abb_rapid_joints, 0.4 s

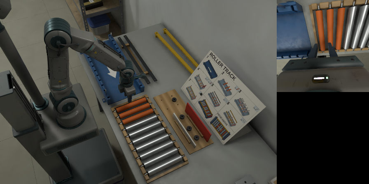R joints -9 5 -19 136 3 39 -14, 376 -54 916, 0 0 -100, 2 -100 0, 35. Torso joints 462. Base. Camera 110 -785 1967, 25 56 -79, 91 -41 0
MoveAbsJ [-8.7,5.3,-19.3,136.0,3.0,39.1,-14.0], vmax, fine, tool0;
g_MoveTo 35.0;
Set_torso [462.3];
Set_base [0.0,0.0,0.0];

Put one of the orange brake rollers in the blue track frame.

MoveAbsJ [-7.4,13.7,-17.4,135.7,8.0,31.6,-17.4], vmax, fine, tool0;
